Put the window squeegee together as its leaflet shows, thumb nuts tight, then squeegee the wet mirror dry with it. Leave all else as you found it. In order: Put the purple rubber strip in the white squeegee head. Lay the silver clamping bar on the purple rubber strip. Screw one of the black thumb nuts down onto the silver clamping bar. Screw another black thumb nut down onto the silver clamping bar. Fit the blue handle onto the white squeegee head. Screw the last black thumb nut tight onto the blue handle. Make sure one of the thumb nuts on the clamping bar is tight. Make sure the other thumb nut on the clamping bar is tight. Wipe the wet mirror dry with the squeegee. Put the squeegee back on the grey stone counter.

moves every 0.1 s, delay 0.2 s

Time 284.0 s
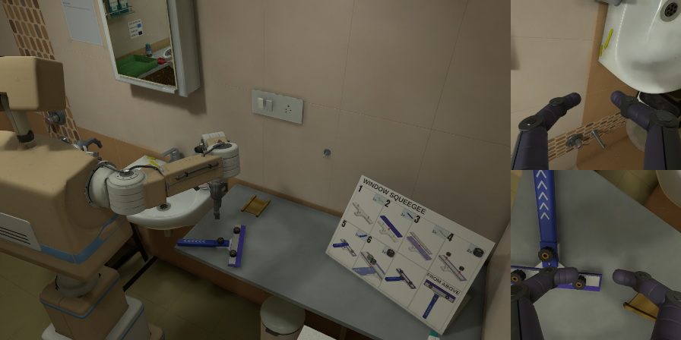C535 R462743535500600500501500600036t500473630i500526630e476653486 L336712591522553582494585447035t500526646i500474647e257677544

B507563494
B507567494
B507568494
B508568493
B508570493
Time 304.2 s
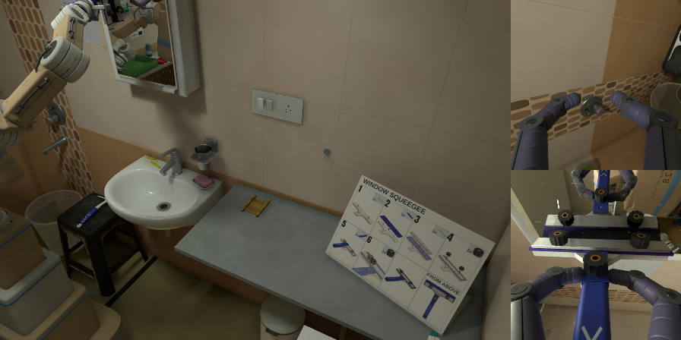C535 R360569619495494600499600506024t500480631i500520630e379584496 L249697646529553580490585448035t500526646i500474647e166664606

R544499478
R543499478
R544499478
R543499478
R544498478
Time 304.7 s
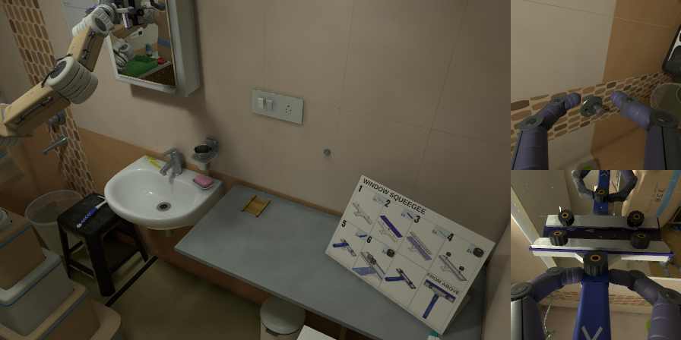C535 R383569607495493600499600506024t500480631i500520630e385593484 L250697646529553580490585448035t500526646i500474647e166664606

R543498478
R543499478
R542499479
R541499480
R532499485
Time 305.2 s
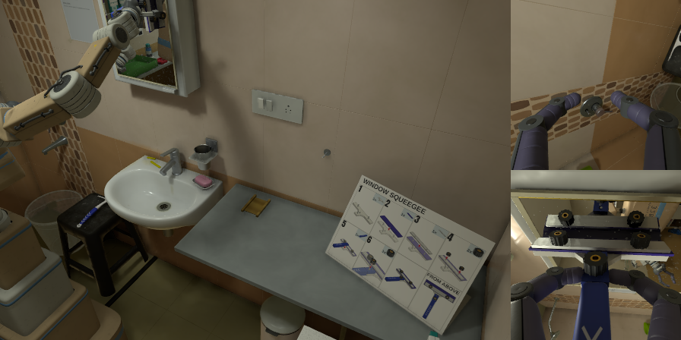C535 R405569595495493600499600506024t500480631i500520630e387599478 L250697646529553580490585448035t500526646i500474647e166664606

R518499490
R496501494
R477505494e502512485
R462508497500501500500
R454510503
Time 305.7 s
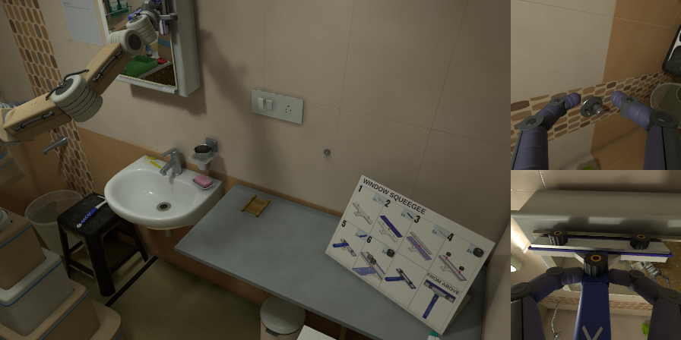C535 R417570588496494600499600506024t500480631i500520631e388601476 L250697647528553580490585448035t500526646i500474647e166664606

R451511511
R454512516
R456514519
R456515519
R457513519
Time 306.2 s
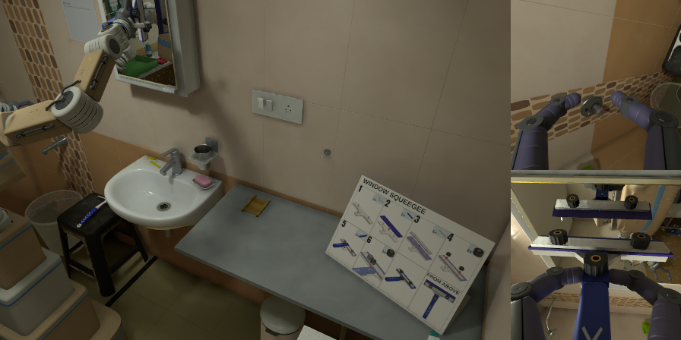C535 R395577591497493600499600506024t500480631i500520631e389605471 L250697646528553580490585448035t500526646i500474647e165664606

R457513520
R457514521e497484524
R457514523e496484529
R459513524
R460514525
